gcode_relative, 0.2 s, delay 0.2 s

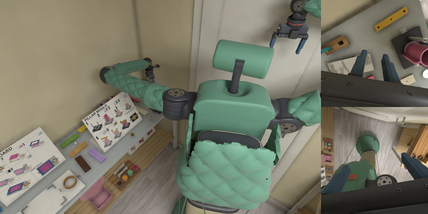R 348 -235 782, 0 0 -100, 0 -100 0, 110. L 809 562 169, 8 -18 -98, -92 -40 0, 32. Base. Camera -651 135 1289, 70 18 -69, 21 -98 -4

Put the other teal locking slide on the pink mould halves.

T2 G91 G1 X25.9 Y20.3 Z-6.6 A0.4 B0.0 C7.8 S35.5
